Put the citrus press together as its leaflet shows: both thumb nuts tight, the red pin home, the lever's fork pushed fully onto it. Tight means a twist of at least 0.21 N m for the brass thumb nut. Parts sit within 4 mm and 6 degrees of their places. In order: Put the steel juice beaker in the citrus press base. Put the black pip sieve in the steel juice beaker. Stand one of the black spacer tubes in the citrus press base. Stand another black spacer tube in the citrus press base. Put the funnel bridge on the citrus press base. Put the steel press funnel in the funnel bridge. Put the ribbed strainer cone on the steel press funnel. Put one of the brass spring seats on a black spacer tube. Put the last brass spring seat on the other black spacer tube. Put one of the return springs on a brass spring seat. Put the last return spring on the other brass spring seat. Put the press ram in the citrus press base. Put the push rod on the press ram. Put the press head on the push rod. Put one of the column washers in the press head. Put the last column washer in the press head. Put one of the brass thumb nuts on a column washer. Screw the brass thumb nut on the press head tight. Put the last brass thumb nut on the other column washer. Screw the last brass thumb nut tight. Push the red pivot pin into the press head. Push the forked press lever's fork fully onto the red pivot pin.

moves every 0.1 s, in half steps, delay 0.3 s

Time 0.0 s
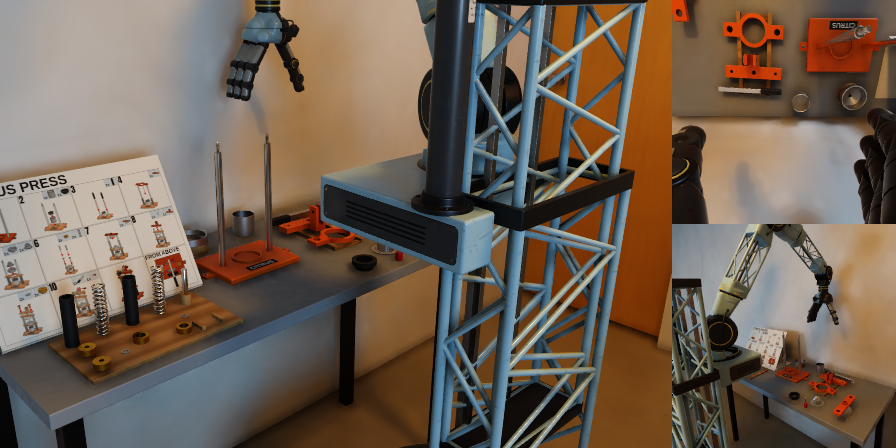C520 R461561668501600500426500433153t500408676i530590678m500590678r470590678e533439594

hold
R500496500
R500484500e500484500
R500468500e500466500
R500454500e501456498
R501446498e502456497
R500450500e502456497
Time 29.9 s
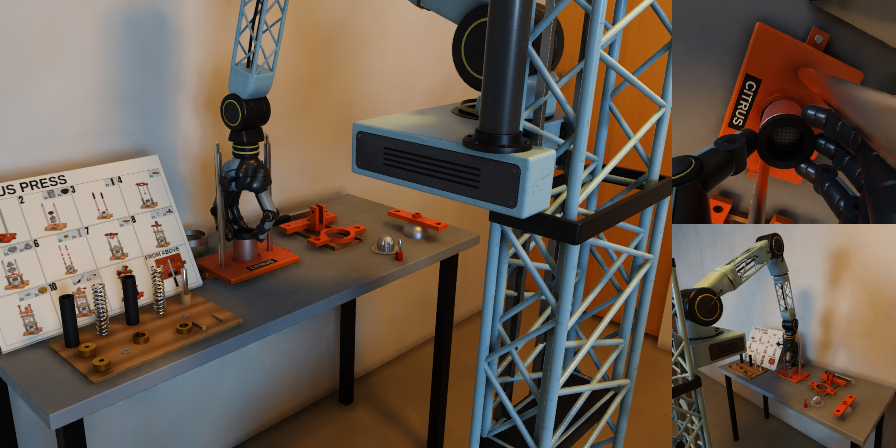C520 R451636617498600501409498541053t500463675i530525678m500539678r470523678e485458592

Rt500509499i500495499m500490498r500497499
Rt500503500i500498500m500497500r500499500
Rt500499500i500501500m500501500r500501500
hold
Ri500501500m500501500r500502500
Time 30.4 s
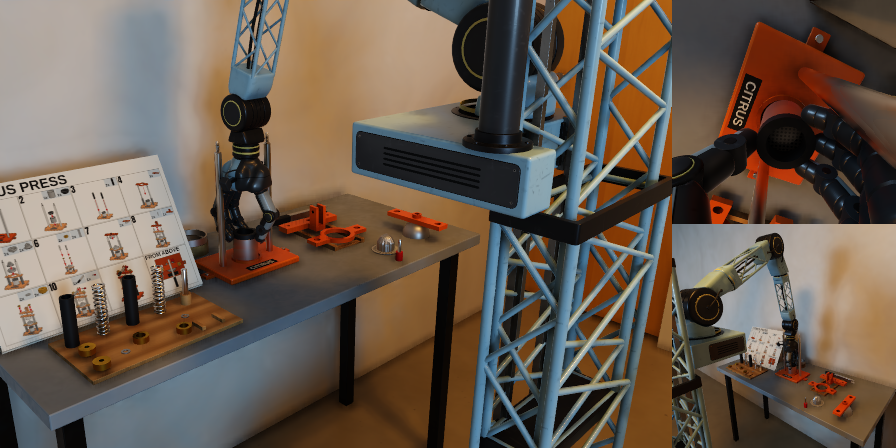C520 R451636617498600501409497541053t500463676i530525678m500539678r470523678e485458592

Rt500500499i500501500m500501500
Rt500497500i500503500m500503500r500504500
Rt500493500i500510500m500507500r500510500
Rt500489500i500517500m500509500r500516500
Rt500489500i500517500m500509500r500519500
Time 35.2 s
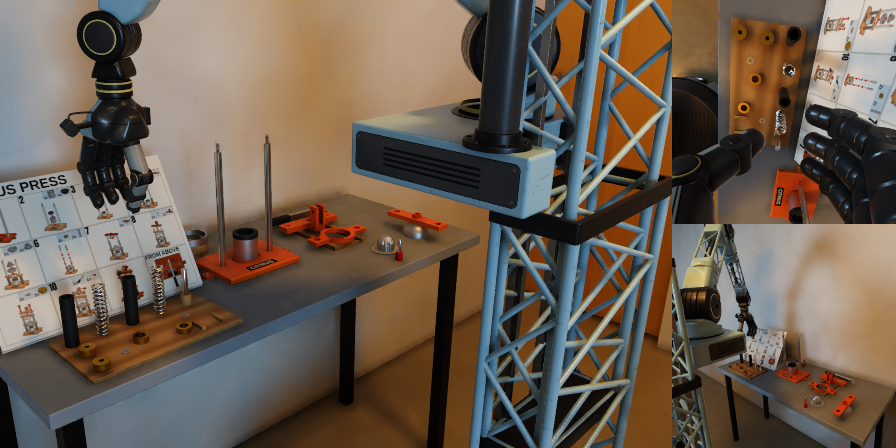C520 R407594539498600502423498564039t500468676i530529678m500530678r470530678e480434530

R502568501
R502534501
R502510501
hold
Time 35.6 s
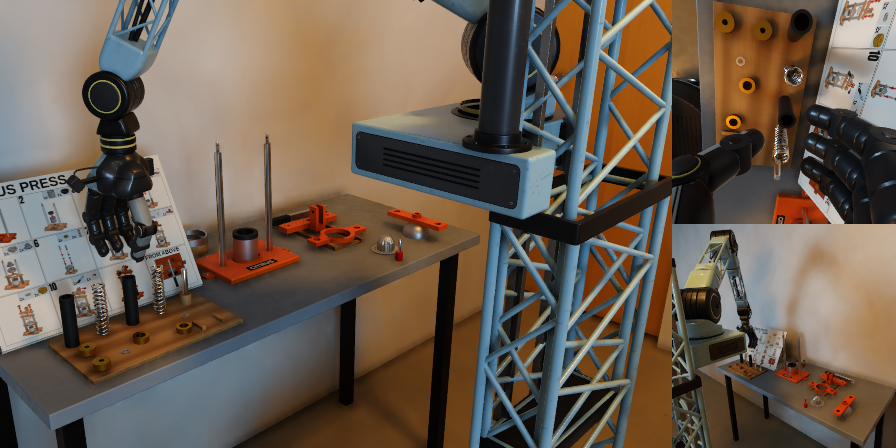C520 R407617539498600502423497564039t500468676i530529678m500530678r470530678e468448531

hold
R498526503
R497550508
R498556506
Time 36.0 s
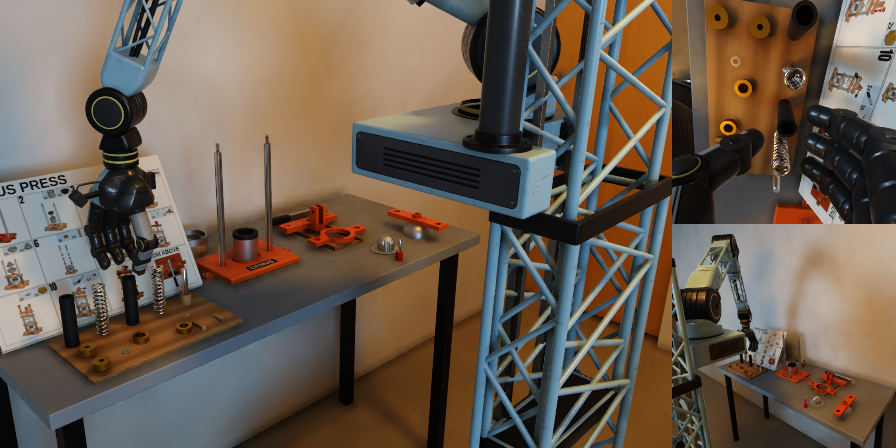C520 R407621539498600502423497564039t500468676i530529678m500530678r470530678e466451531

R499544502
R500524500
hold
R502500501
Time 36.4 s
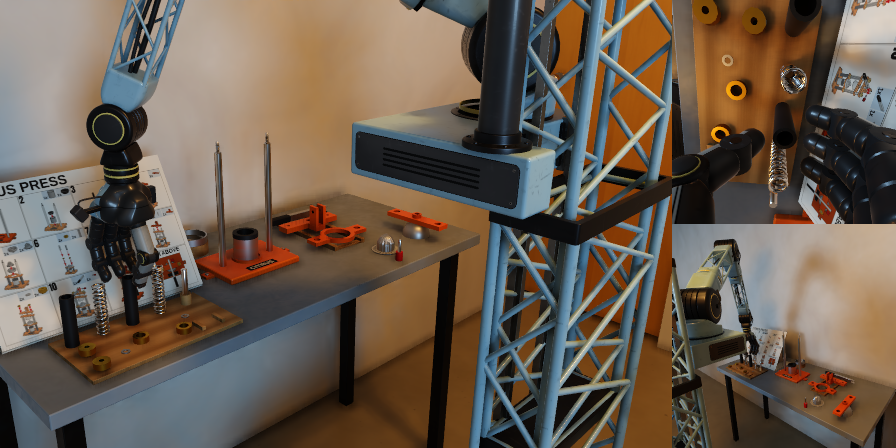C520 R406629540498600502423497564039t500468676i530529678m500530678r470530678e462457532

hold
hold
hold
Rt500503500i500496500m500496500r500497500
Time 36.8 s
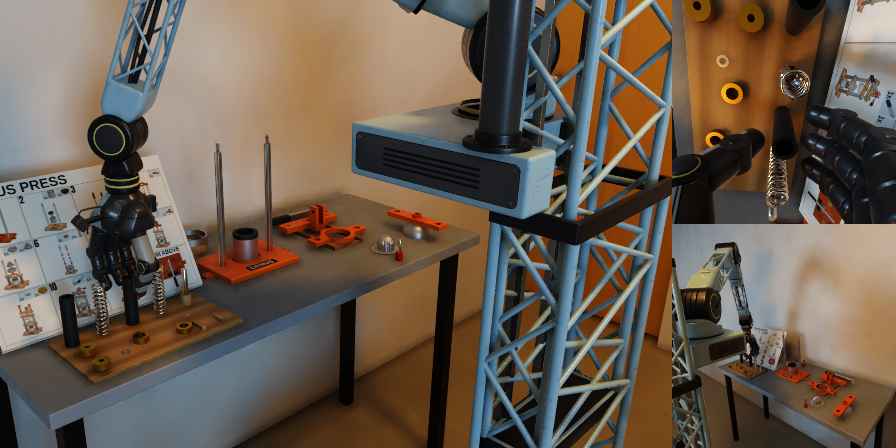C520 R406632540498600502423497564039t500468676i530529678m500530678r470530678e460460532

Rt500507500i500493500m500493500r500493500
Rt500510500i500490500m500490500r500490500
Rt500501500i500499500m500499500r500499500
Rt500504499i500498499m500497499r500498499
Rt500502500i500498500m500497500r500498500
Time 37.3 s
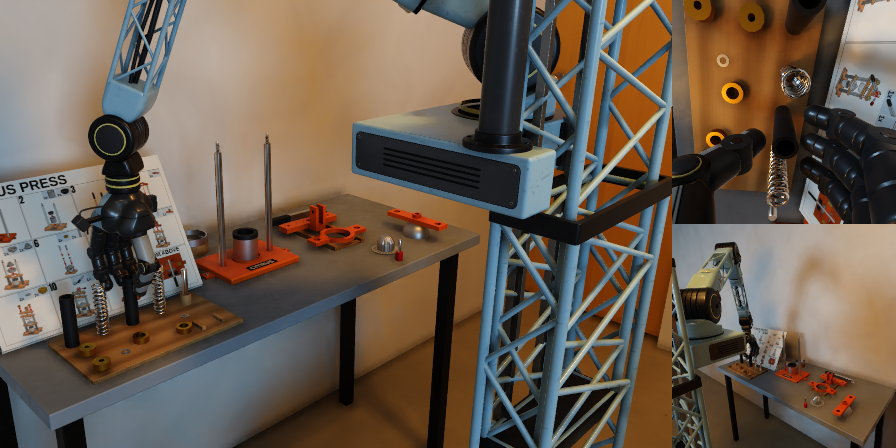C520 R406632540498600502423497564034t500470676i530526678m500527678r470527678e460460532

Rt500505500i500495500m500495500r500495500
Rm500495500
Rt500501500i500501500m500499500r500501500
Rt500503499i500500499m500497499r500501500
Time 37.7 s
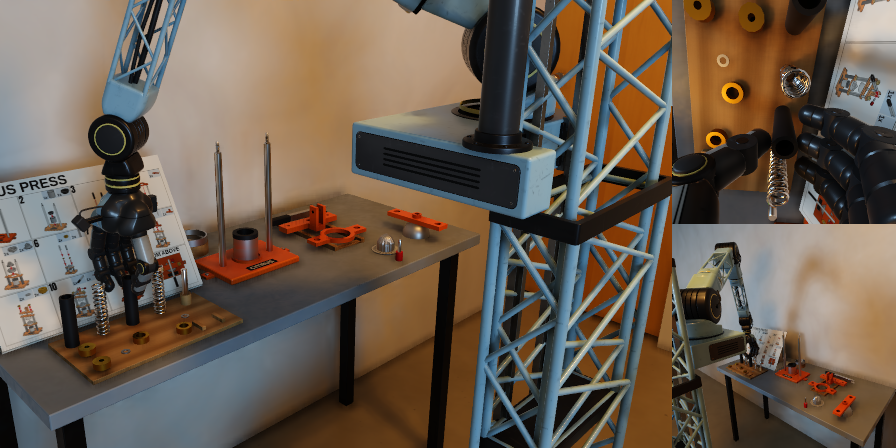C520 R406632540498600502423497564024t500475675i530522678m500522678r470523678e460460532

Rt500505498i500499499m500496498r500500499
hold
Rt500505498i500498500m500495498r500497499
hold
Rm500494499
hold
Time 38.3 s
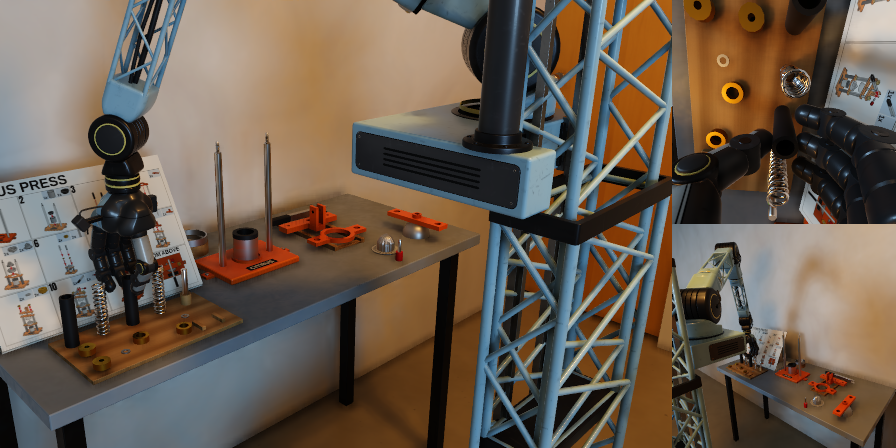C520 R406632540498600502423497564021t500478676i530519677m500522678r470520677e460460532

hold
R500472500
R500444500
R500420500
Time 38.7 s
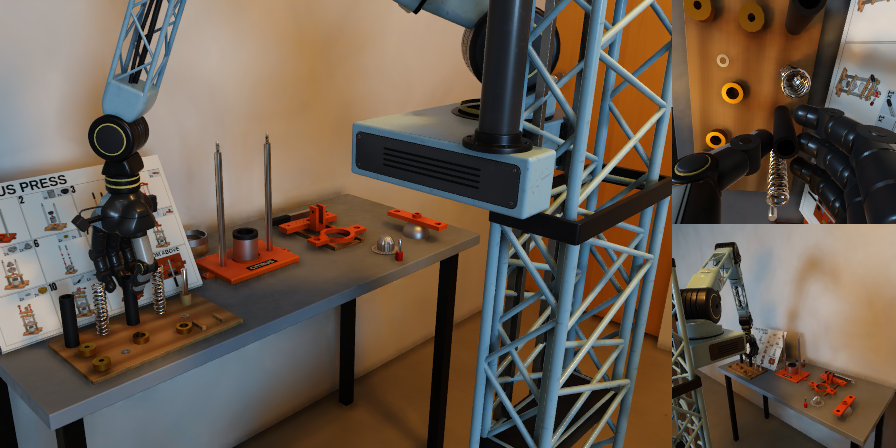C520 R406632540498600502423497564021t500478675i530517677m500522679r470518677e460460532

R503410500
R506400505500498500500
R517394510500494500500
R535398523498488499500
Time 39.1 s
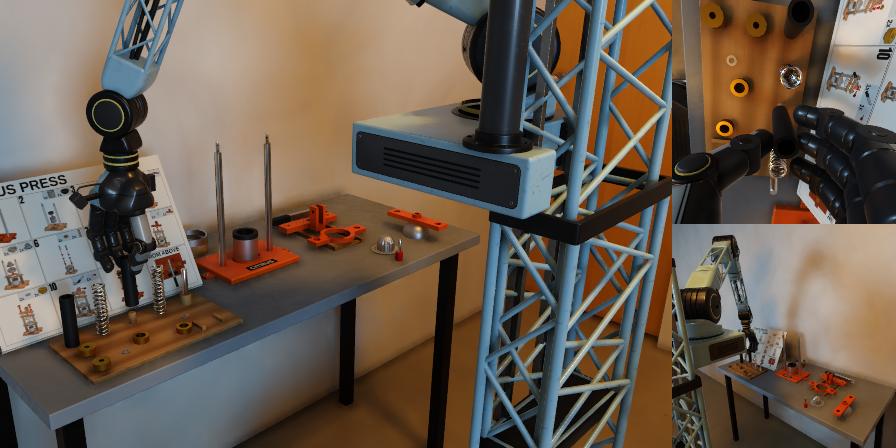C520 R406620540497600502423496564021t500478675i530517677m500522679r470518677e465452532

R549408535498480499500
R562420547501476498500
R570428553501472498500
R569434558500470497500
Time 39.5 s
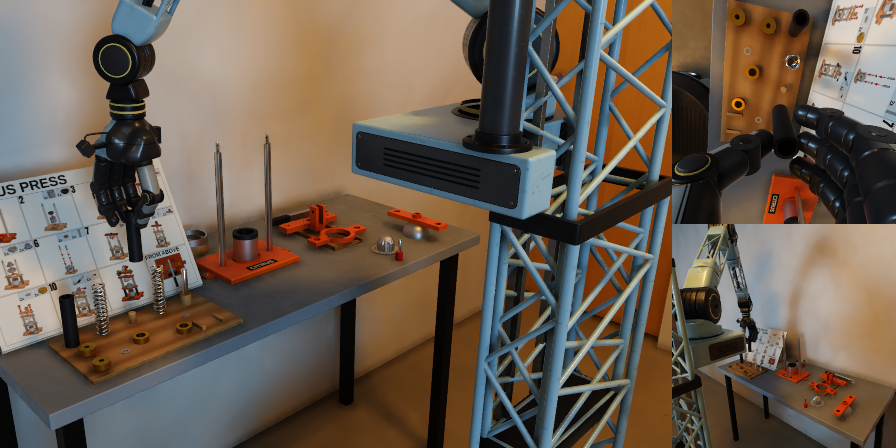C520 R412598544497600502419496558021t500478675i530517677m500522679r470518677e478436533

R565436567500470497500
R556438576501470498500
R547438581500470500500
R537442589498472499500
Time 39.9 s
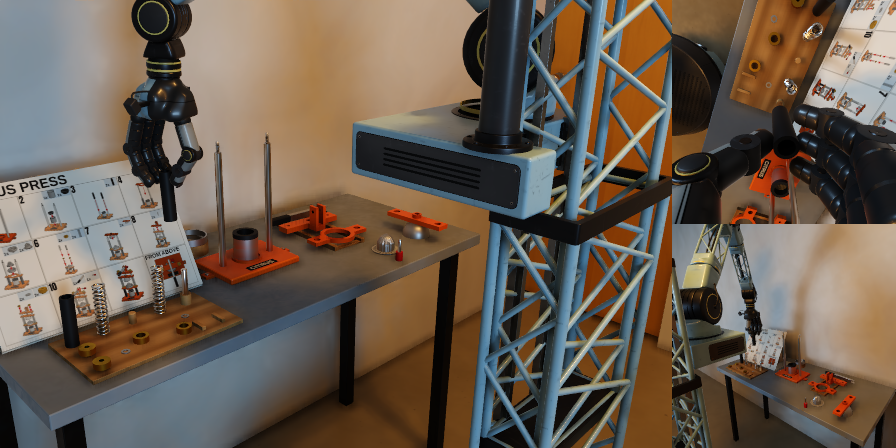C520 R426583555496600501408496540021t500478675i530517677m500522679r470518677e496422541

R527444596500474497500t500504499m500493497
R518446597500474497500
R513446598501474498500
R509448600500476500500
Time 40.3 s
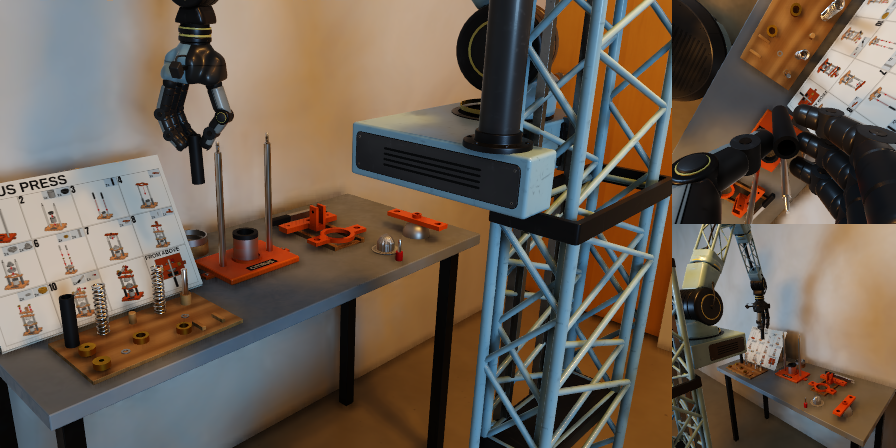C520 R435570573496600500402496519021t500478675i530517677m500522679r470518677e511414550

R508450597500476500500
R507458582501480498500
R504468562501484498500
R501482533
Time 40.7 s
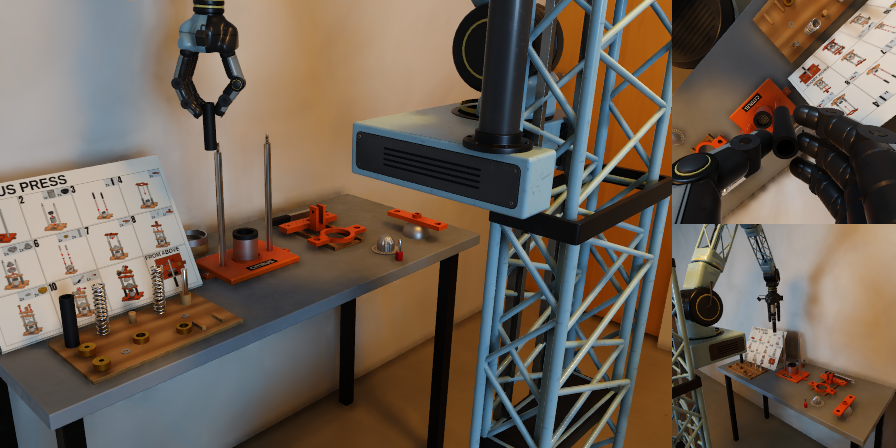C520 R438558594496600499400496500020t500478675i530517677m500522678r470518677e520412558

hold
R500500500
hold
R500502500
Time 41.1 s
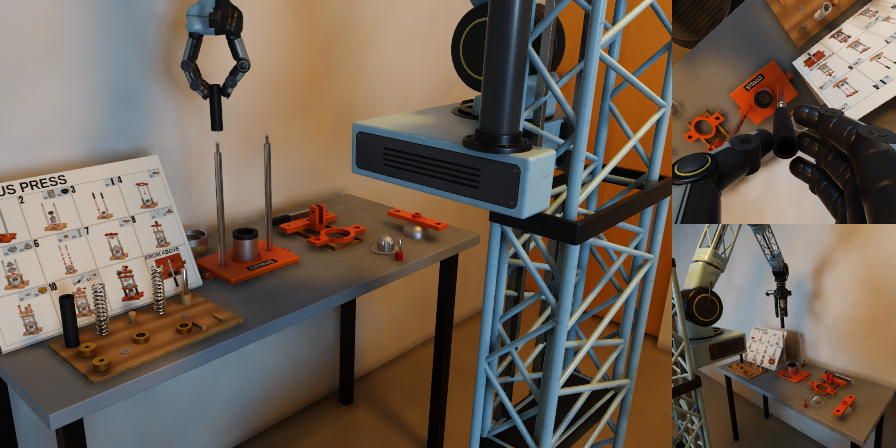C520 R439552605497600499401497491020t500478675i530517677m500522678r470518677e523412563

R500516500
R500532500
R500538500
R500536500
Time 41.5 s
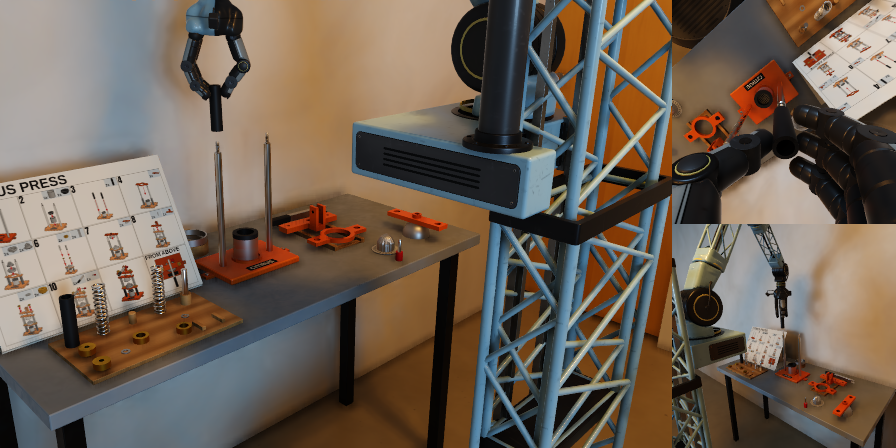C520 R439553605497600500400497491020t500478675i530517677m500522678r470518677e523413563

R502536501
R503544502
R502558504
R500568503502500501500
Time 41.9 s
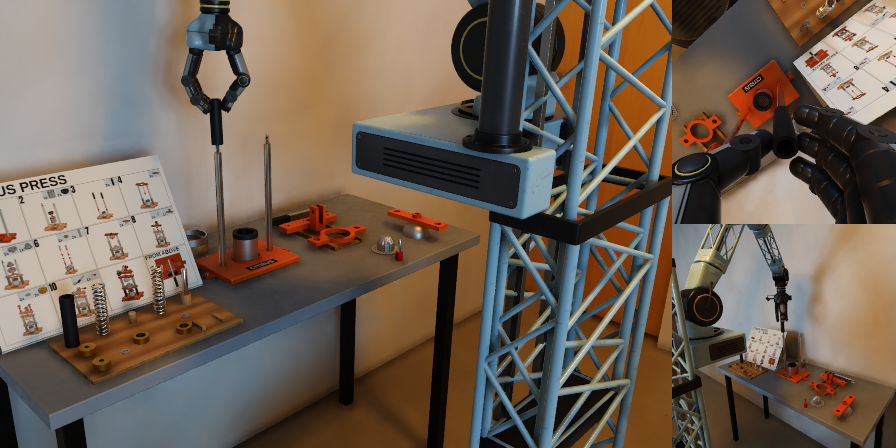C520 R439561605497600499400497491020t500478675i530517677m500522678r470518677e520415565

R501578498509500501500m500495499
R502576497516500502500
R503560492520500502500
R501542491523500502500
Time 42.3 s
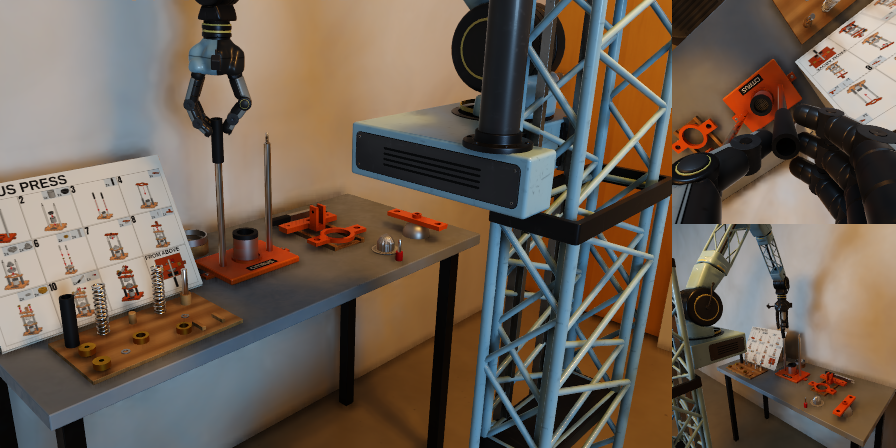C520 R439574606497600500400497491019t500479675i530517677m500521678r470518677e514419570

R501530491523500502500e457504444
R501524491520500502500e458506442
R503522492519500501500e458508435
R501520491519500501500
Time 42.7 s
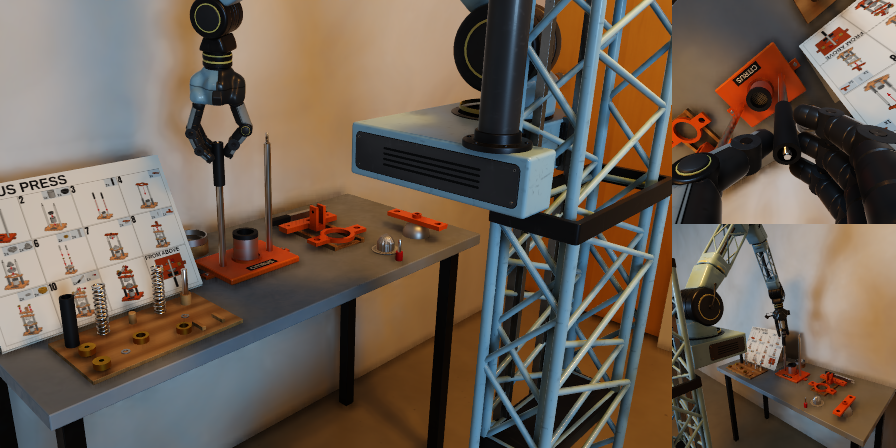C520 R439586606495599515401497490020t500479675i530517677m500522678r470518677e504423565

R501518491519500501500
R500518493519500501500
R500518493519500501500
R500516493516500502500
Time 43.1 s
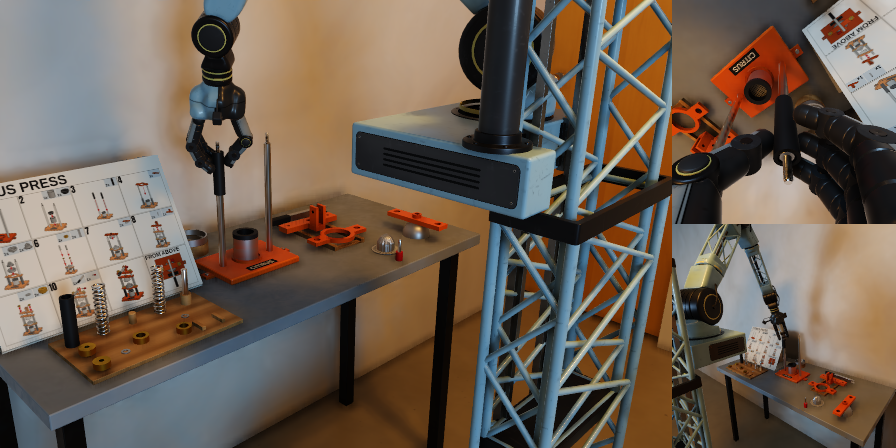C520 R439590605494596528401497490020t500479675i530517677m500522679r470518677e495425553

R502516494516500502500
R501518496517500500500
R499520494519500501500i500499500m500492498
R501528496519500501500
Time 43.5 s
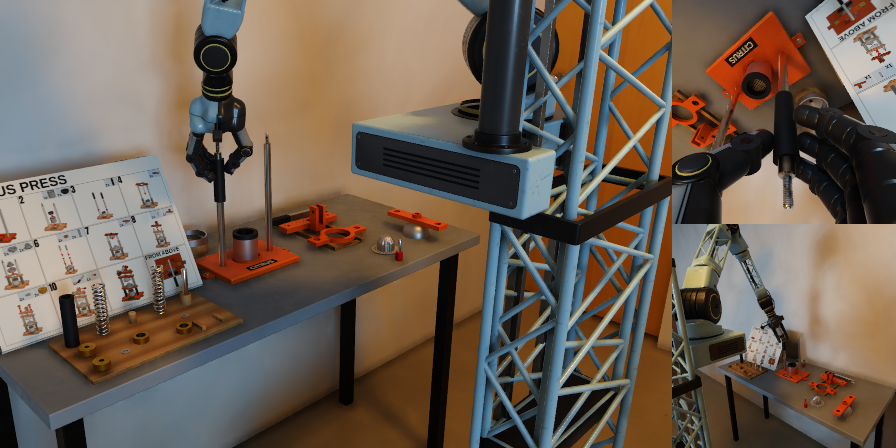C520 R439594605493592539401497490020t500479675i530517677m500522679r470518677e486430537

R501534496519500501500
R500544497518500503500t500503499
R500562497512500501500m500492497
R500578497
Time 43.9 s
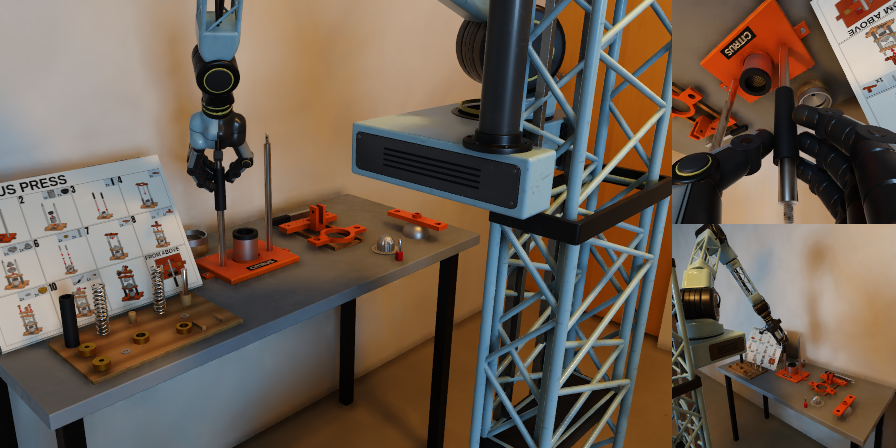C520 R440600604492586550401497489020t500479675i530517677m500522679r470518677e475440516

R500588500
R500586497
R500574497
R500558500
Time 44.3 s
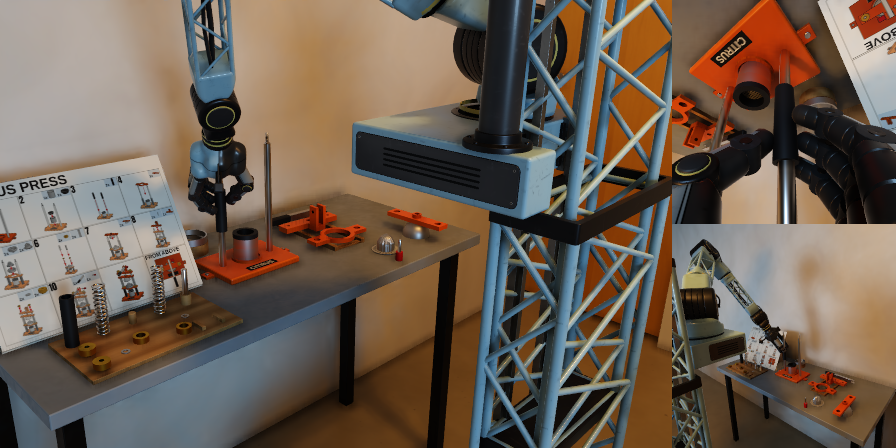C520 R439614604492583555401498489020t500478675i530516677m500522678r470518677e463459501

R501538498
R501522498m500493498
R500510500
hold
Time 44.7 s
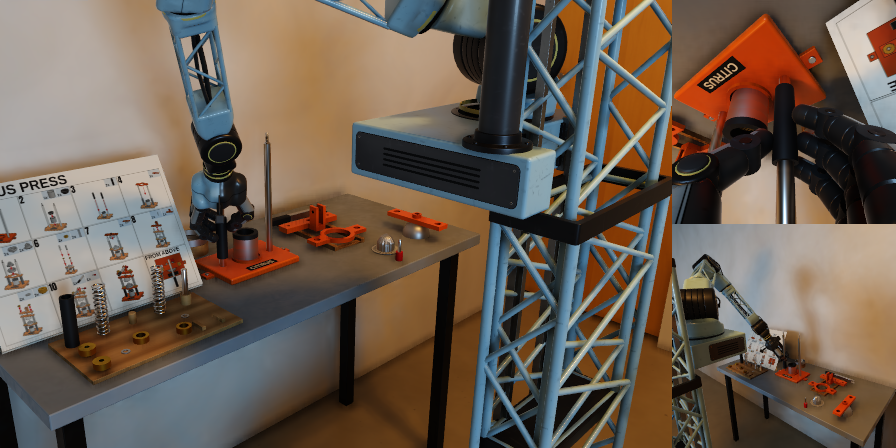C520 R440628604492583555401498489020t500478675i530516677m500521678r470518677e455476498

hold
Rt500502500i500501501m500494499r500501501
Rt500501500m500495499
Ri500501500
Rm500498499
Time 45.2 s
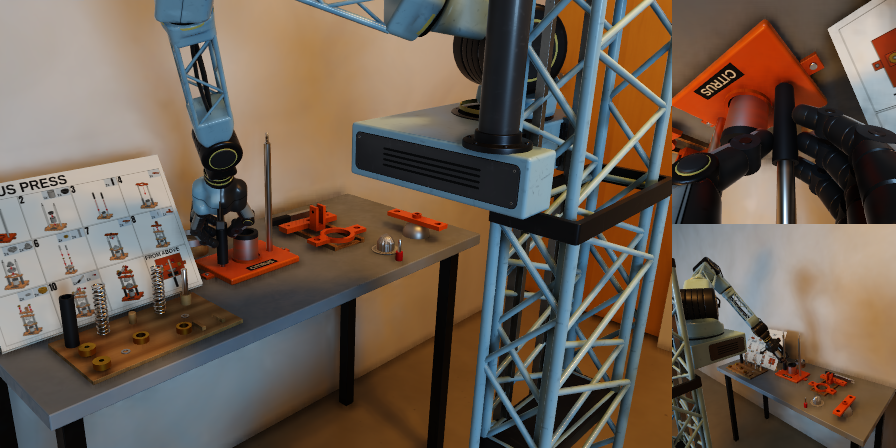C520 R439631604492583555401497489020t500478675i530516677m500522678r470518677e454480498

Rt500501499i500499499m500500499r500499499
Rt500500499i500500499m500501500r500500499
Rt500499500i500501500m500501500
Ri500502500m500501500r500502500
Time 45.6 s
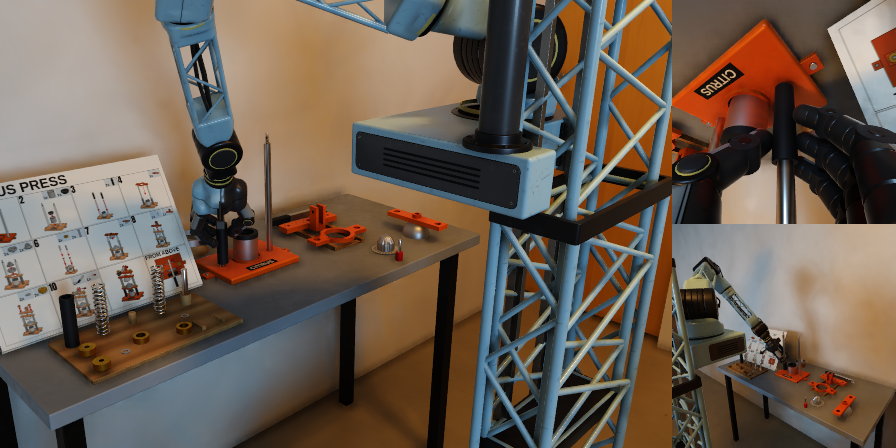C520 R439630604492583555401497489021t500477676i530517678m500522679r470519678e454479498

Rt500497500i500503501m500502500r500503500
Rt500494500i500507501m500505500r500507501
Rt500492500i500510501m500506500r500509501
Ri500509500
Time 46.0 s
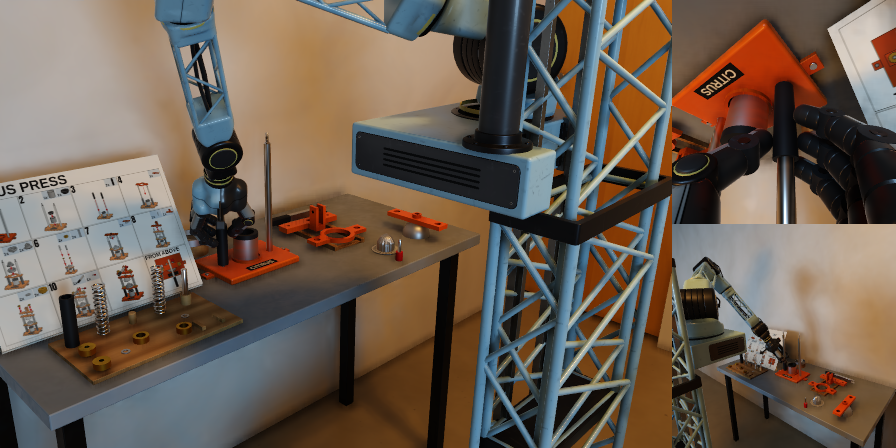C520 R439630604492583555401497489024t500477676i530518677m500524679r470519677e454479498

Ri500506500
Rm500501499r500503500
hold
hold
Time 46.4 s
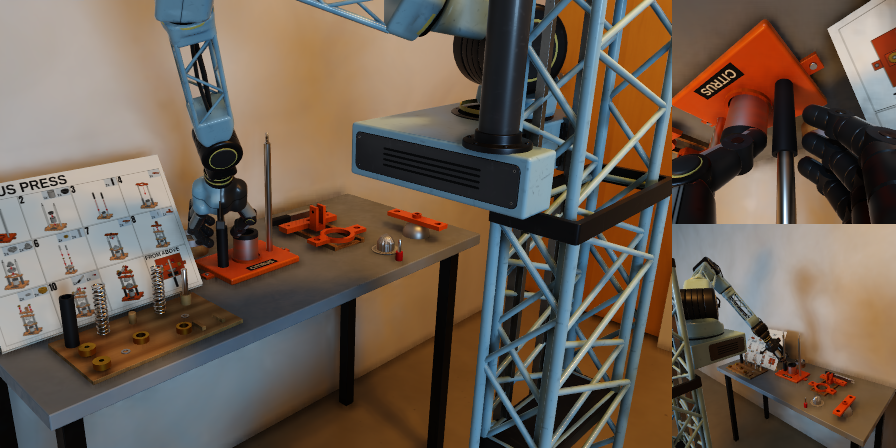C520 R439630604492583555401497489037t500469676i530527678m500529679r470527678e454479498

hold
R500478483
R499454464
R498438452
R499438447
R486446441497504500500
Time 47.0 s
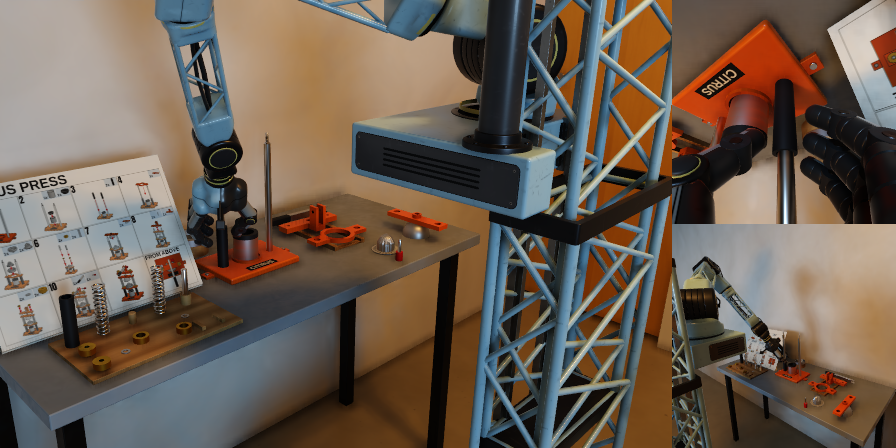C520 R439629603492583555401497489038t500468676i530529678m500530678r470530678e455478497

R475460432493508500500
R457482427487512498500
R442498423481516499500
R436506421478518499500e507458582
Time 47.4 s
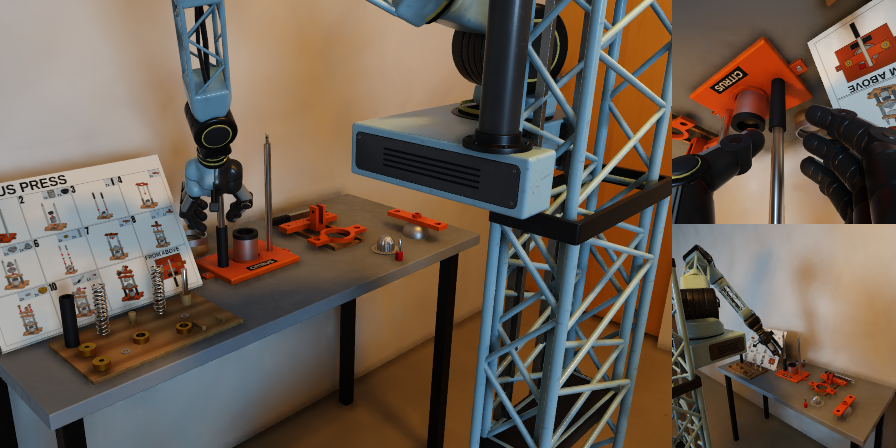C520 R438616591491583555401497489038t500468676i530529678m500530678r470530678e463463490

R437508420478518499500e501472580
R435508419477518501500
R435510419477518501500
R437510420478518504500
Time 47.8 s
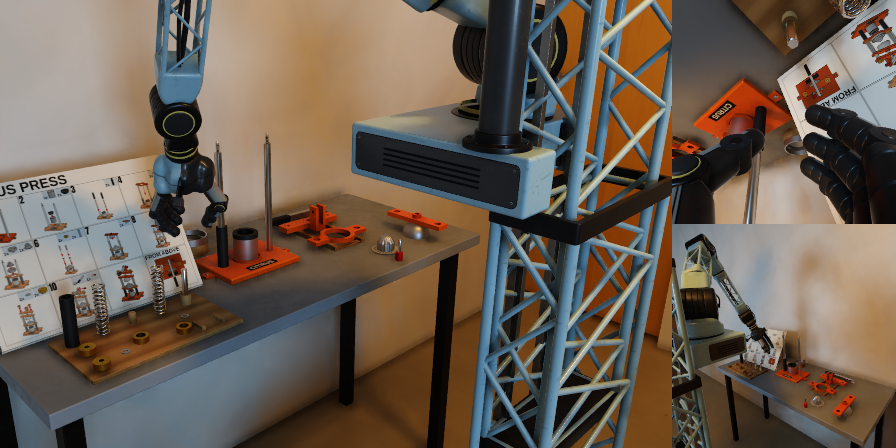C520 R427614575497589546400497500038t500468676i530529678m500530678r470530678e468452500

R437510420478518504500
R437510420478516504500
R437510420476516505500
R438510418478518506500
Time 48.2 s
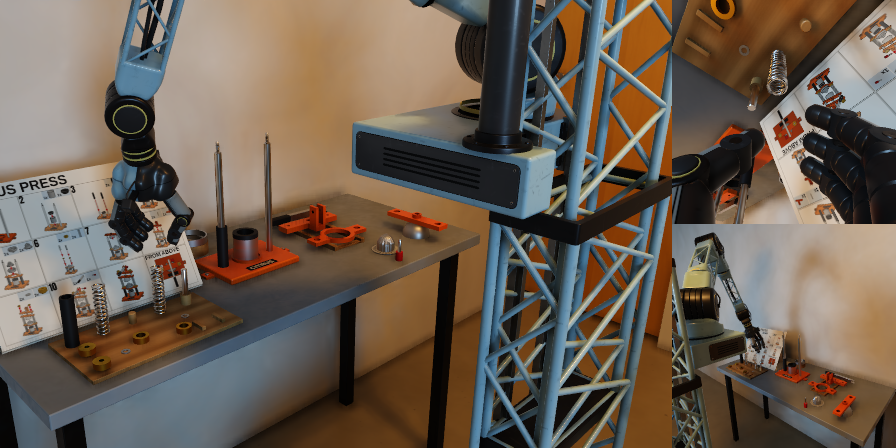C520 R414617557501595532401497514038t500468676i530529678m500530678r470530678e467451511

R437510420478518506500
R438512418478518506500
R439510424480518508500
R451508435483514507500
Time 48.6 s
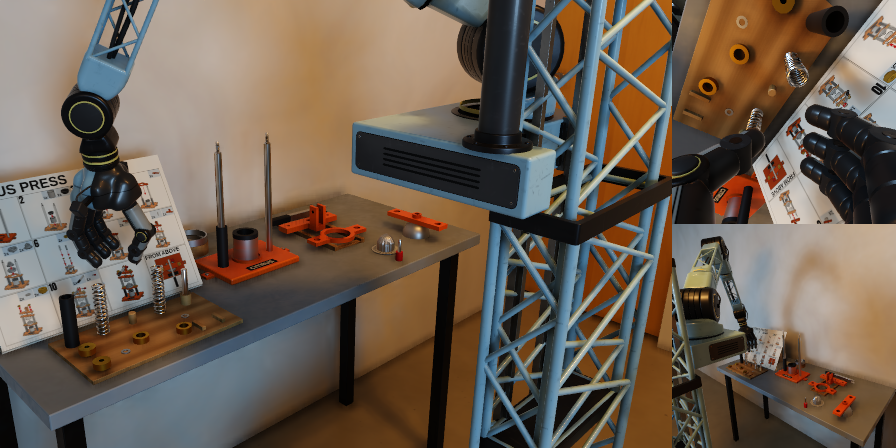C520 R400618540501598518404496527038t500468676i530529678m500530678r470530678e464454516

R464506451488510506500
R479504475492506504500
R493502493
hold
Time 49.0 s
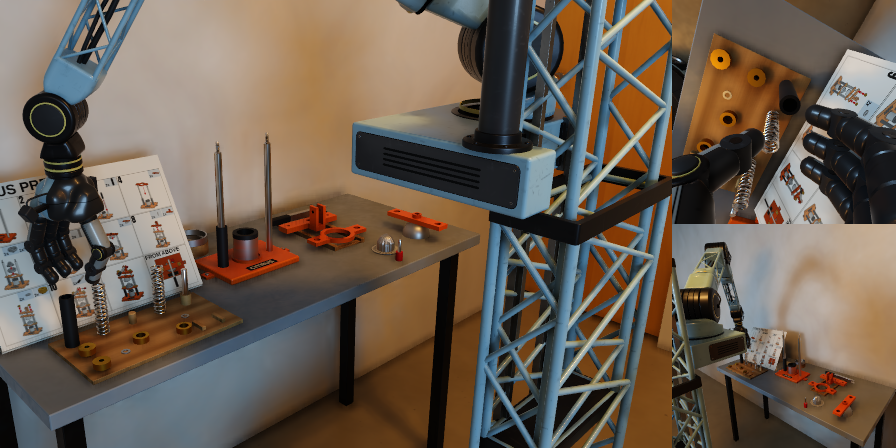C520 R388621523499600505408497539038t500468676i530529678m500530678r470530678e460459518

hold
R500526497
R500550497
R500556497
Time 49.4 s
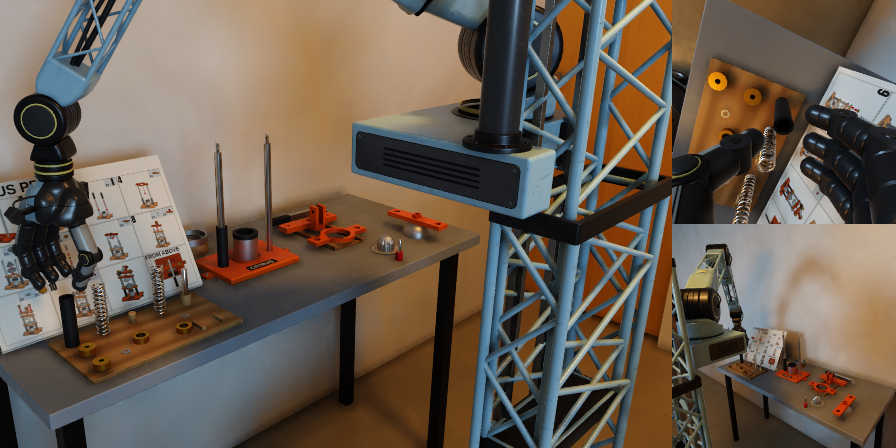C520 R385621520497600502409497542038t500468676i530529678m500530678r470530678e459461519

R500544500
R502524501
hold
hold
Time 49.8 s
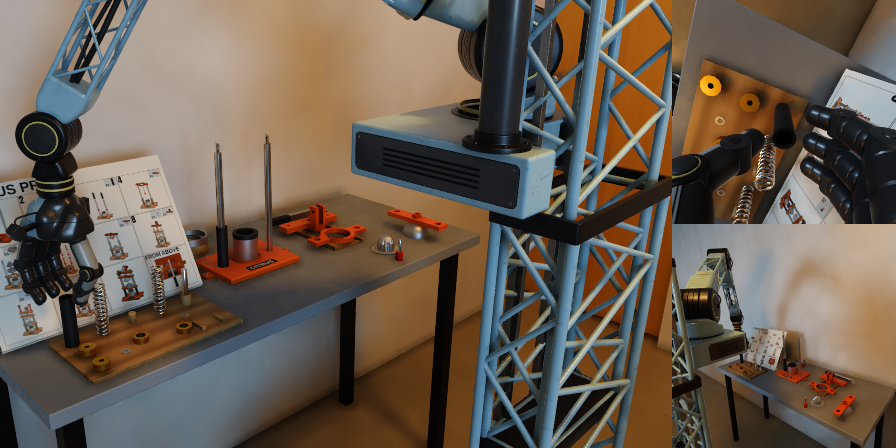C520 R385629519497600501409497542038t500468676i530529678m500530678r470530678e456467519

hold
hold
Rt500502500i500499500m500499500r500499500
Rt500505500i500495500m500495500r500495500
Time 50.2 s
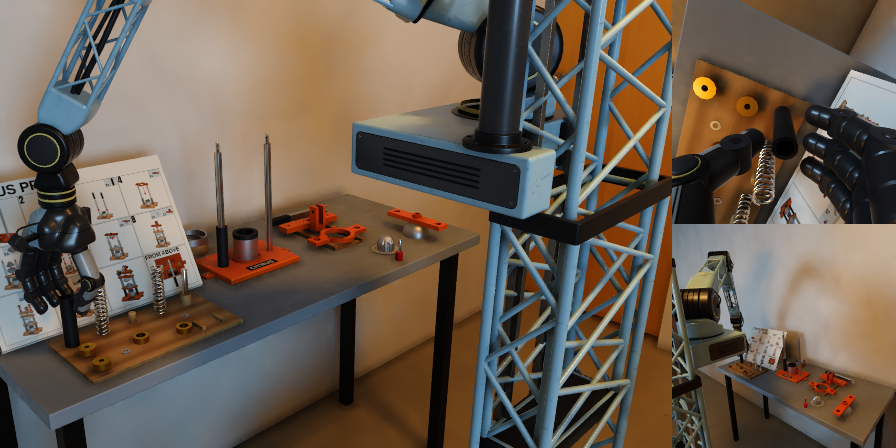C520 R385632519497600501409497542038t500468676i530529678m500530678r470530678e455469519

Rt500508500i500492500m500492500r500492500
Rt500510500i500490500m500490500r500490500
Rt500502500i500499500m500499500r500499500
Rt500505498i500498499m500498499r500498499
Rt500505498i500498499m500498499r500499499
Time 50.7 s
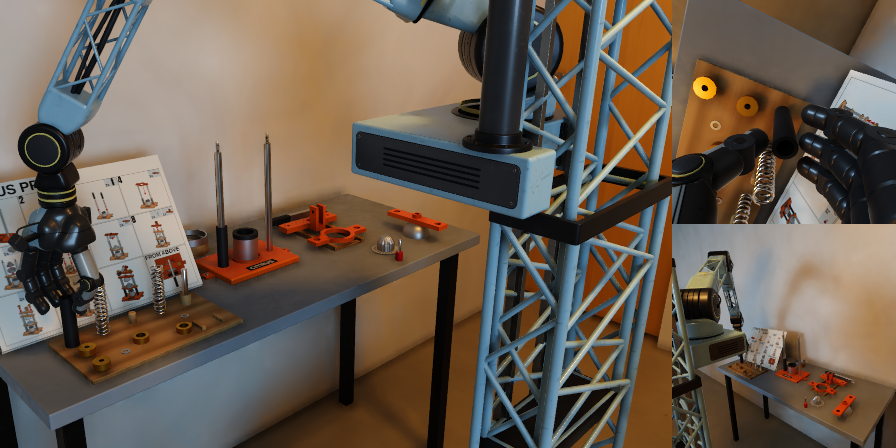C520 R385632519497600501409497542028t500473676i530524678m500524678r470524678e455469519

Rt500506498m500496499r500497499
Rr500498500
hold
hold
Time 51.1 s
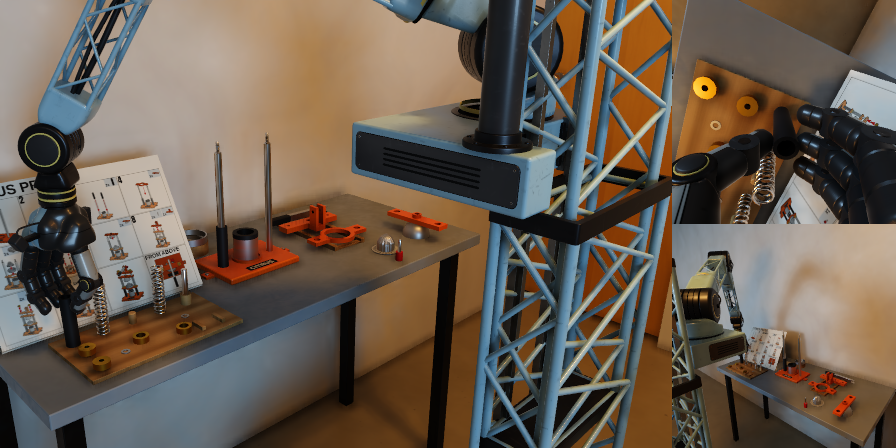C520 R385632519497600501409497542022t500478675i530520677m500523678r470521677e455469519

R500474500
R500446500t500503500
R503424500m500495499
R504416501
R506406505500502500500t500503499i500499500r500499500
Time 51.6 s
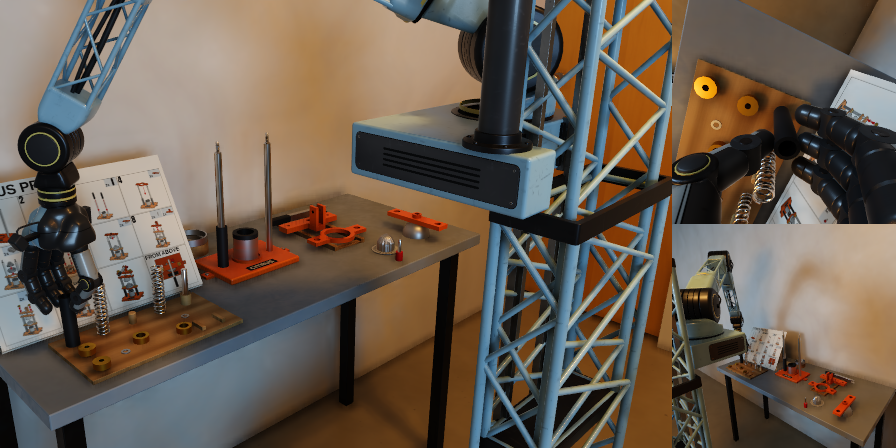C520 R385631519497600501409497542021t500479675i530519677m500523678r470520677e456467519

R517402515500504500500
R537410531500510500500t500504499m500494499
R553424546500514497500i500499500r500499500
R565438557500518497500
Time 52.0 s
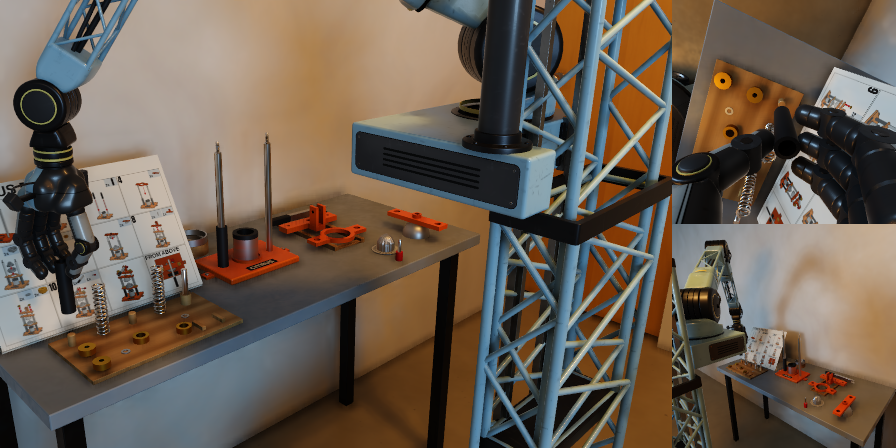C520 R386613519496600502409496542021t500479675i530519677m500523678r470520677e463454519

R571446562500520497500i500499500
R576454565501520498500
R576458565501520498500
R576462565500520497500
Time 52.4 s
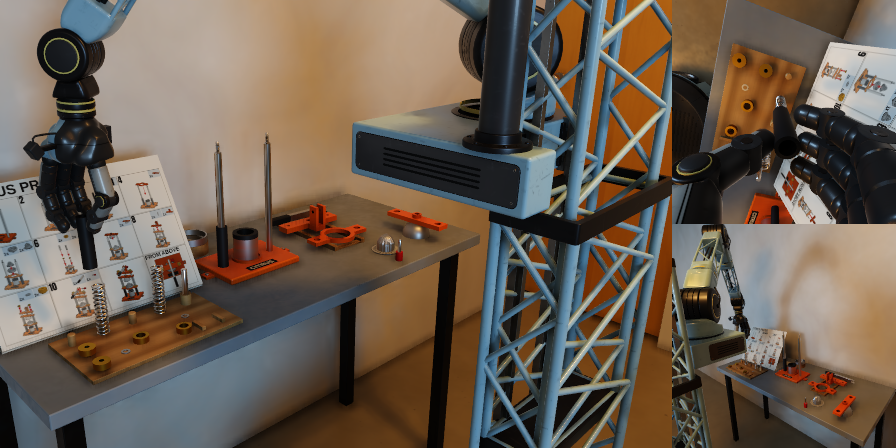C520 R396596528496600502414496551021t500479675i530518677m500523679r470519677e475439523

R576464570498522499500
R573464573498522499500
R571464576501520498500
R567464578501520498500
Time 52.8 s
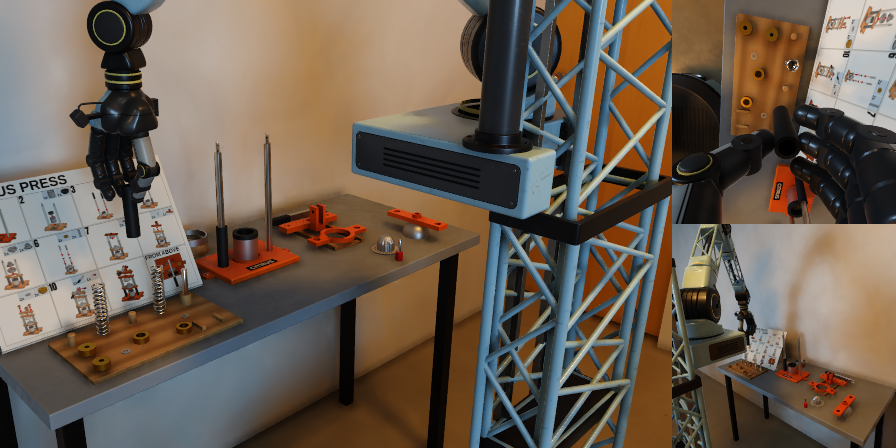C520 R412586542497600502422496563020t500479675i530517677m500523679r470518677e487427528

R564466579500522497500
R561466583500522497500
R557464586501520498500
R551464586501520498500
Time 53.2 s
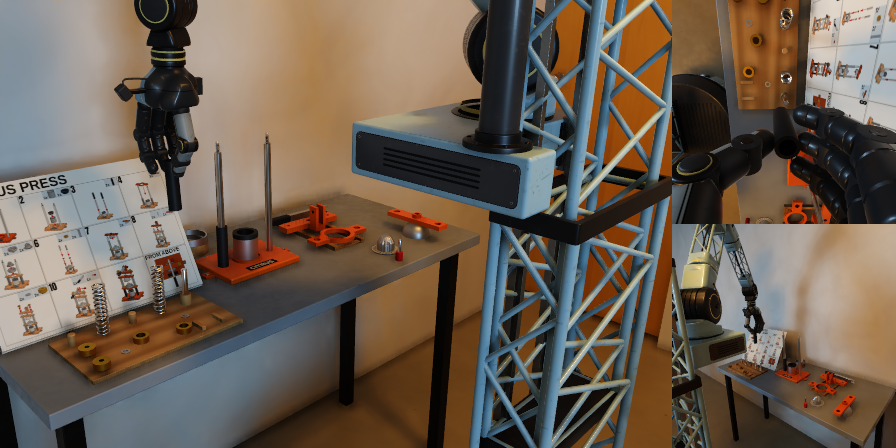C520 R428579558497600503433496574020t500479675i530517677m500523679r470518677e499419534

R549466590501520498500
R546466593500520500500
R544466593500520500500
R541466594501520498500m500493498r500499500
